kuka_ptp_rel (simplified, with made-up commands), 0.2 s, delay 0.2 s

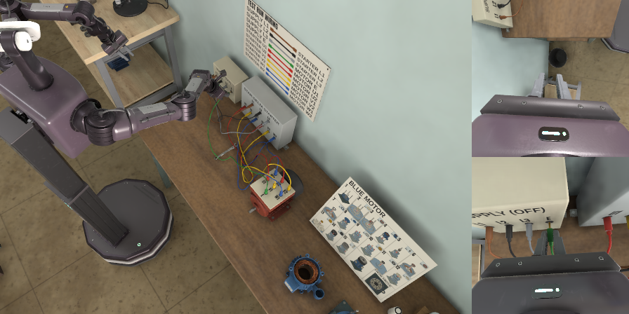R joints 74 25 -104 55 -38 -26 132, 715 -238 85, 56 -17 -81, -29 -96 0, 11. L joints 96 58 -94 118 -68 -7 38, 496 163 287, 33 -23 -92, -87 31 -39, 23. Torso joints 832. Base. Camera -194 -976 1520, 39 29 -87, 59 -80 0

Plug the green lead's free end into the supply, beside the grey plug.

R: PTP_REL {A1 -0.03, A2 -0.18, A3 0.03, A4 -0.45, A5 0.04, A6 0.23, A7 -0.18}
R: GRIP(0.5)
L: PTP_REL {A1 -0.01, A2 -0.03, A3 0.00, A4 -0.06, A5 0.01, A6 0.01, A7 -0.03}
